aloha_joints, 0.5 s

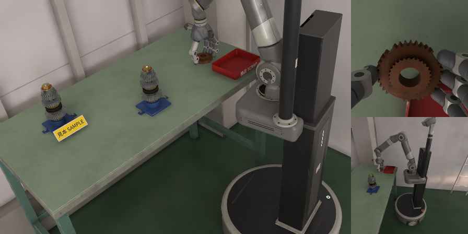R joints 2 16 -18 113 -11 59 58, 513 -150 78, 1 -2 -100, -12 -99 2, 85, tips 0 -55 176, 30 46 178, 0 54 178, -30 44 178. Torso joints 671. Base. Camera -527 1307 1094, 52 -59 -61, -80 -59 -11
[0.030, 0.283, -0.320, 1.974, -0.189, 1.037, 1.018, 0.56, 0.000, -0.055, 0.176, 0.030, 0.046, 0.178, 0.000, 0.054, 0.178, -0.030, 0.044, 0.178, 0.671, 0.000, 0.000, 0.000]

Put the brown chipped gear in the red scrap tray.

[0.148, 0.138, -0.410, 2.158, -0.215, 0.991, 0.886, 0.46, 0.000, -0.018, 0.168, 0.030, 0.026, 0.175, 0.000, 0.026, 0.174, -0.030, 0.027, 0.175, 0.671, 0.000, 0.000, 0.000]
